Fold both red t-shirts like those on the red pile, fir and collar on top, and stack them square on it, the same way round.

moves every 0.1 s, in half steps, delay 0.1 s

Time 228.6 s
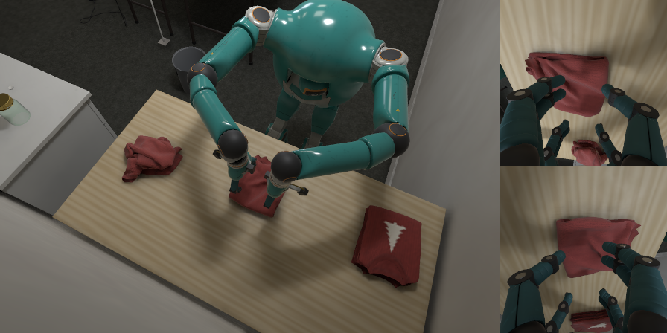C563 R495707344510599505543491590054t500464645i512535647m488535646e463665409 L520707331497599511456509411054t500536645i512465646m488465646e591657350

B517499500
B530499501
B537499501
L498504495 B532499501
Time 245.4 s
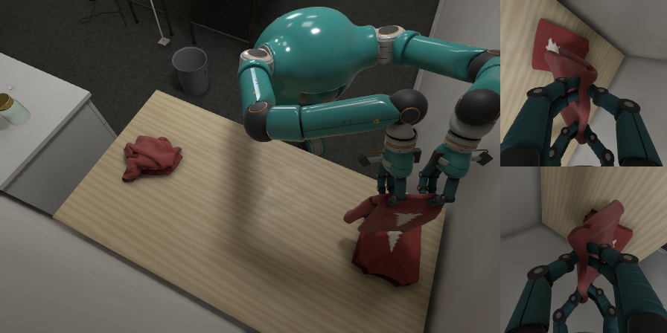C563 R585660309514586450505549587004t500489644i512510646m488510646e510638350 L611660307498587450495450413004t500510644i512489645m488489645e656636390

R513502461486514502500e527492506 L511502447486514502500
R513504461486514502500 L509504448486514502500
R514504463486514502500 L510506449486514502500
R514508463486514504500 L510506449485516505500
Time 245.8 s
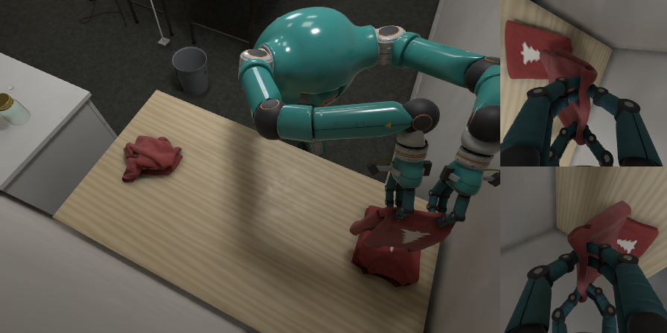C563 R588660301508581441513558581004t500489644i512510646m488510646e514637351 L613660297492582443488443419004t500510644i512489645m488489645e656639389

R513510461486516504500 L510508449485516505500
R512510462485516505500 L509510448486514504500
R512510462485514505500 L508510448486514504500
R511510465486512502500 L506510454486512504500
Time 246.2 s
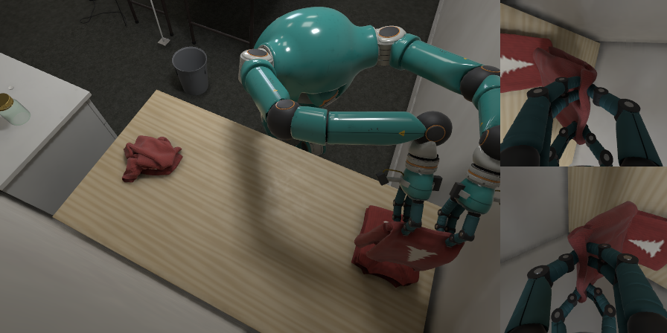C563 R590662292498574433520566572004t500489644i512510646m488510646e523638352 L616662285483575436480434427004t500510644i512489645m488489645e655644386

R510510469487512501500 L505508458486512504500
R506508475490510502500 L504506465490510502500
R506506480493508503500 L503506472493508503500
R503504488496506500500 L501504482495504502500
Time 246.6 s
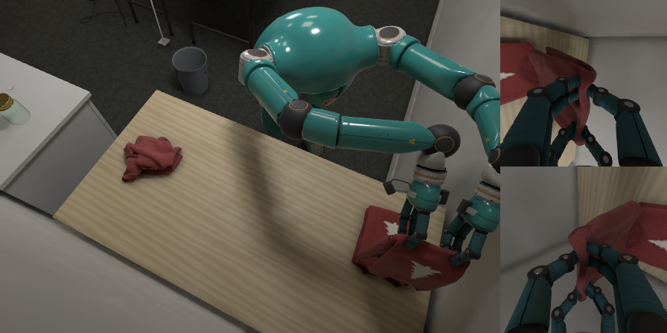C563 R592664285490567427525573564004t500489644i512510646m488510646e531641353 L617664275475569432475428436004t500510644i512489645m488489645e651649382

R504502494497504499500 L501504488496502500500
R500500496
hold
hold
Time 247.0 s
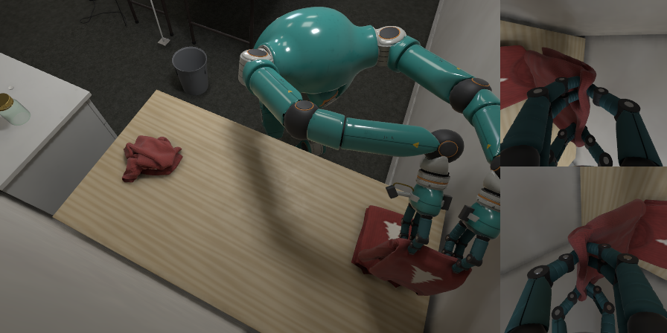C563 R593664283488566426526574562004t500489644i512510646m488510646e532641354 L617665273473567431474426438004t500510644i512489645m488489645e650650382

hold
hold
hold
hold
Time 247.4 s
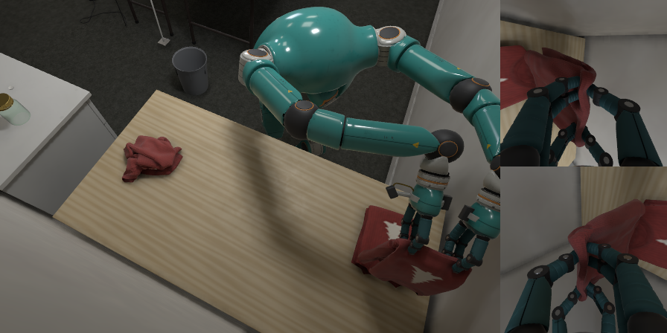C563 R593664283488566426526574562004t500489644i512510646m488510646e532641354 L617664273473567431474426438004t500510644i512489645m488489645e650650382

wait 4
R499504498 L499502498
R498508496498500501500 L498506495
R497512493 L496512491498500501500
R497516488498498501500 L496518491
R497524488496498502500 L496524491496500502500
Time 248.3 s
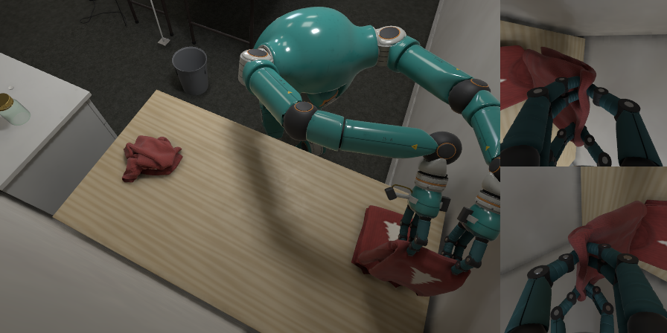C563 R592666282488565425526575561004t500489644i512510646m488510646e532642353 L617666272473567430474425439004t500510644i512489645m488489645e650651381

R496528491 L498528490
R498530496498500501500 L500532496496500502500
R502530504498500501500 L502530504
R507530516 L509530516
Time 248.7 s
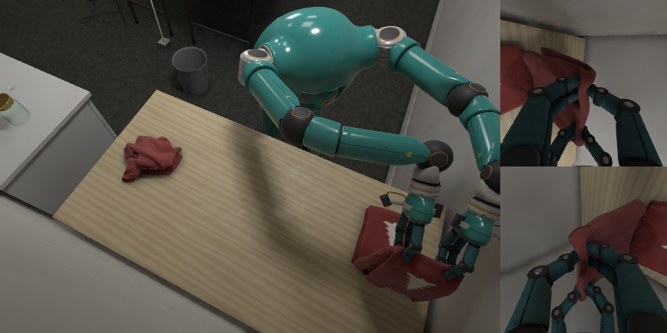C563 R592672281488564424525576560004t500489644i512510646m488510646e530646351 L616673271473565429475424441004t500510644i512489645m488489645e653656382

R511528526 L514526527
R514526531e504500500 L514526531e546504525
R515526533 L514524531
R514526531 L514528531
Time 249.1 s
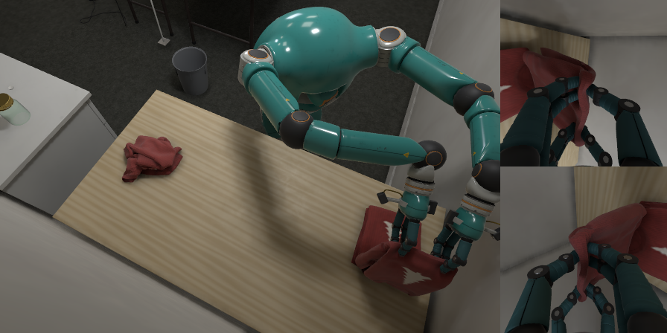C563 R594678285488563424525576560004t500489644i512510646m488510646e530647351 L618678275473564428475423441004t500510644i512489645m488489645e660657385

R512528527 L512528527503500501500
R511528526502500499500 L513526525
R511528526 L513528525502500499500
R511528526503500501500 L512528527
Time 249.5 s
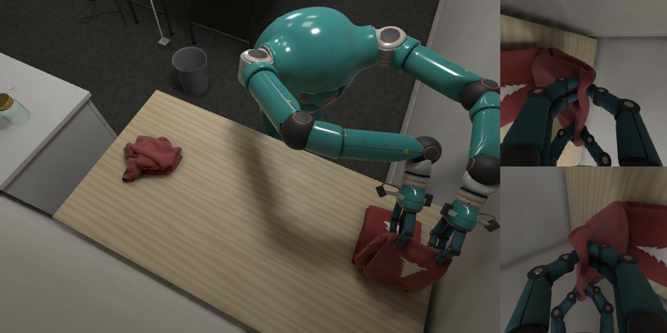C563 R597684292488564424525576560004t500489644i512510646m488510646e531649351 L621684282472565429475424440004t500510644i512489645m488489645e667659390

R511526526503500501500 L512526527502500499500
R512526527502500499500 L511526526502500499500
R511526526 L511526526502500499500
R511526524502500499500 L511526524502500499500
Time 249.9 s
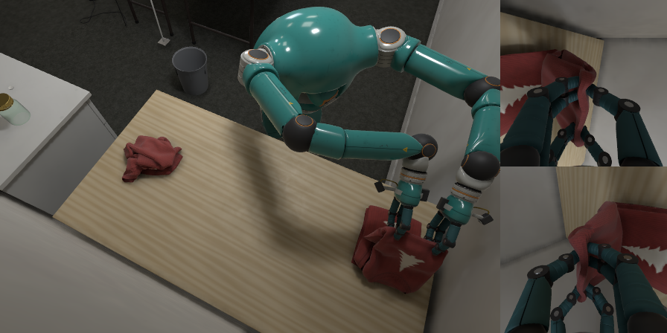C563 R600690298488565425525575561004t500489644i512510646m488510646e533652350 L624691288473566430475425439004t500510644i512489645m488489645e674661396

R510524522 L510522522502500499500
R508518518502500499500 L510518517
R507514515 L507514515502500499500
R504508509 L504510509
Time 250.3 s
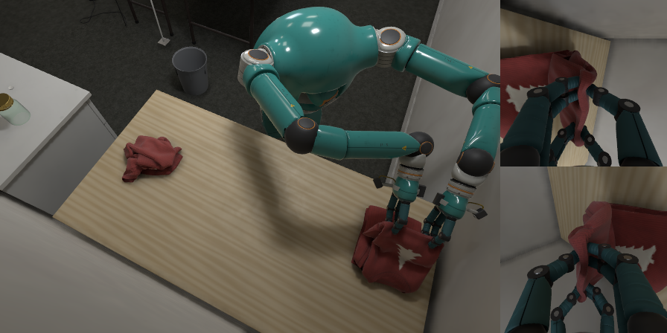C563 R602695302488566425525575562004t500489644i512510646m488510646e534654351 L626695292473567430475425438004t500510644i512489645m488489645e677663398

R501506506 L502506504
L501502502
hold
hold
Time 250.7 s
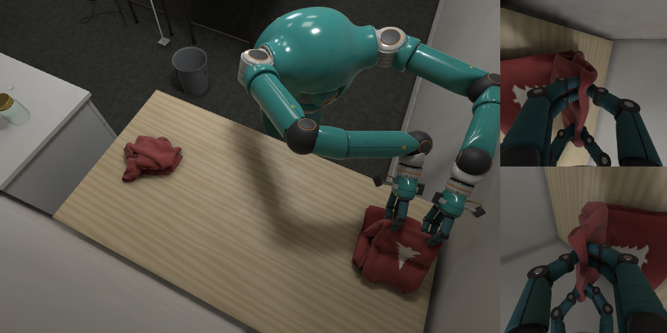C563 R602696304489566425525574562004t500489644i512510646m488510646e535654351 L626696294474567431475426438004t500510644i512489645m488489645e678663399

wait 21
R502500504 L501502502
R502502505 L502504505
R505504511502500499500 L505506511
R507508515 L507506515502500499500
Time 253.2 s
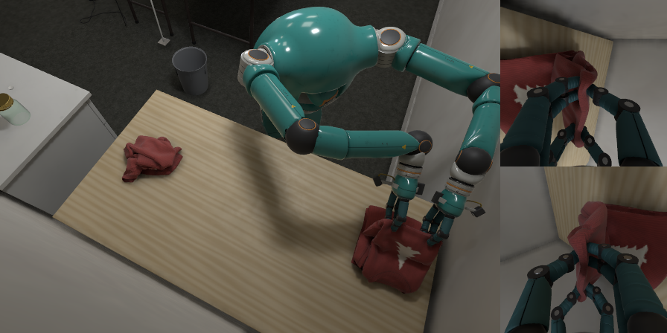C563 R602696304489566426525574562004t500489644i512510646m488510646e535654351 L626697294474567431475426438004t500510644i512489645m488489645e678663400

R509512520 L510510517
R511514524502500499500 L510514522502500499500
R511516526 L511516526502500499500
R511518526504500498500 L511516526504500498500
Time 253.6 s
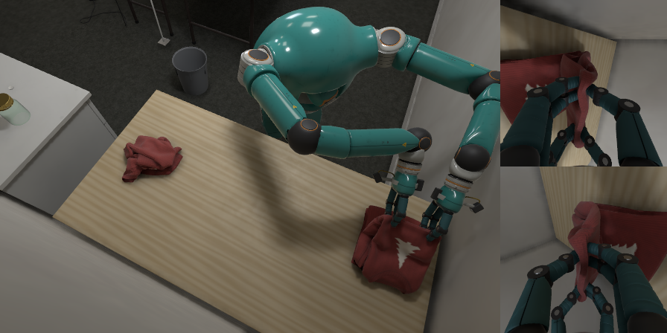C563 R604699308489567426526573563004t500489644i512510646m488510646e536655351 L628699298474568431474427437004t500510644i512489645m488489645e681663403

R511518524 L511518526
R511518524502500499500 L511520524502500499500
R511520524504500498500 L511520524504500498500
R508522523 L511522524
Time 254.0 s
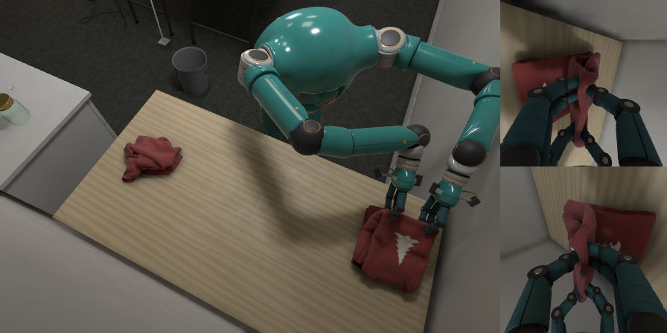C563 R607703315490568428526572564004t500489644i512510646m488510646e539658352 L631703305475570433474428436004t500510644i512489645m488489645e685664408

R508524523504500498500 L510524522504500500500
R510524522504500498500 L509524520505500498500
R509524520506500499500 L509526520505500498500
R507526516 L508526518504500498500
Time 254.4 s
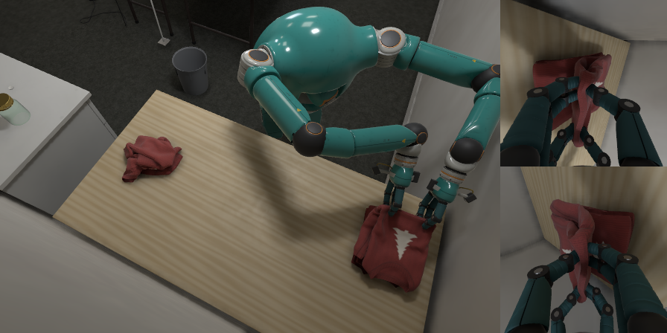C563 R609708319490570430527570566004t500489644i512510646m488510646e541661352 L633708309476572435473430433004t500510644i512489645m488489645e686665410

R507528515504500498500 L506526513504500498500
R505526511e503508501 L504526509
R503522507502500499500 L503524507
R502518505502500499500 L502518505502500499500e501496502
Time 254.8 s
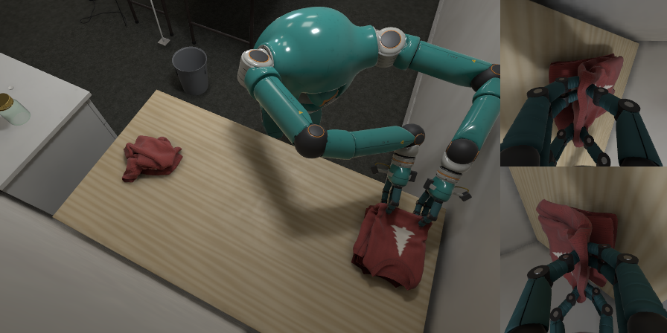C563 R610714322491573432528568568004t500489644i512510646m488510646e542663353 L634714312476574437472433432004t500510644i512489645m488489645e687666412

R502514504 L502514504e501496502
R501508502 L500508500
hold
L500500500
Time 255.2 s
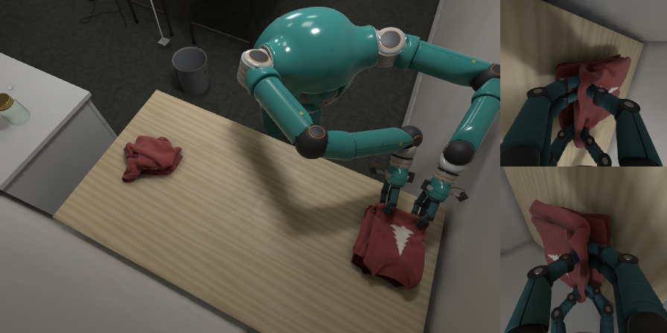C563 R610717323491573432528567569004t500489644i512510646m488510646e543665353 L634717313477574437472433431004t500510644i512489645m488489645e688666413

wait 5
Rt500506498i500495498m500496498 L501500502
R501500502t500500499i500500499m500501500
R502500504t500496501i500504501m500504501 L503500503t500496499i500503499m500503499
R502500505t500494501i500506501m500506501 L503500503t500503501i500497501m500498501
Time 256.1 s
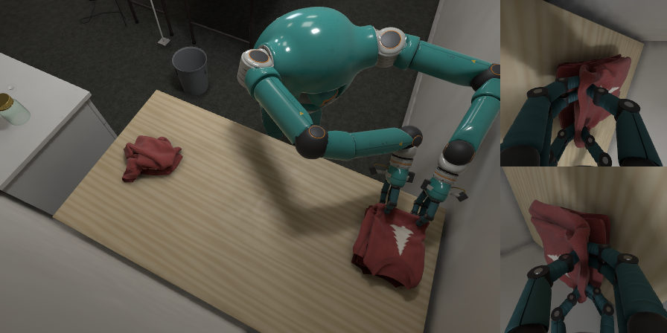C563 R611717323491573432528567569005t500489645i512511646m488511646e543665353 L635717314477574437472433431004t500510644i512489645m488489645e688666413

R502500505502500499500t500493501i500507500m500507500 L502500505t500507501i500494501m500494501
R503500507t500494501i500504500m500505500 L502500505502500499500t500508501i500494501m500494501
R503500507504500498500t500496500i500504500m500504500 L503498507504500498500t500510501i500493501m500493500
R504498509505500498500t500497500i500504500m500504500 L505496511505500498500t500505500i500496500
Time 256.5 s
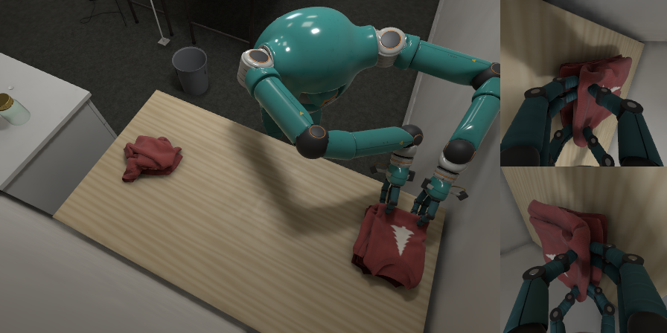C563 R611717324491574433528566569019t500481646i512517647m488517647e543665353 L635717315477575438472434431015t500516645i512484646m488484647e688666414

R505498511505500498500t500496500i500505500m500504500 L506496513505500498500t500505500i500495500m500495500
R506498513505500498500 L505498511505500498500t500503500i500496500m500496500
R505500511505500498500t500497500i500504500m500504500 L504500509505500498500t500503500i500496500m500496500
R504502509505500498500t500497500 L504502509505502498500t500503500i500497500m500497500
